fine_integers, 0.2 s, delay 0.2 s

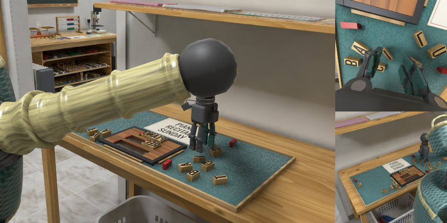R 701 -340 78, -1 -1 -100, 100 2 -1, 52. Camera -206 -1054 601, 67 66 -34, 71 -70 4
70067,-33965,7751,-21969,-22452,139,5239

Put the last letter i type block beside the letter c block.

69919,-32944,7766,-27434,-15264,120,5240
